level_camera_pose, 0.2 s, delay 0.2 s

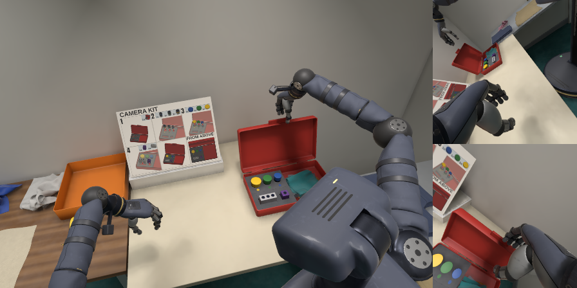R 229 657 931, 3 100 -8, -23 8 97, 55, tips 15 13 124, 21 83 125, 4 83 125, -12 81 121, -28 83 110. L -287 803 531, 0 100 0, -93 0 -37, 41, tips 15 -19 124, 21 -75 125, 4 -75 125, -13 -74 122, -27 -77 110. Base. Camera 977, -4 64 76, 100 7 0
R557664483503600492477508597055t500500500i500500500m500500500r500500500l500500500 L428701383500600500407500463041t500500500i500500500m500500500r500500500l500500500 B500500500

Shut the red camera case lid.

R552668496504599489479511597041t500506500i501493500m500492500r500494500l500496500 Lm500499500
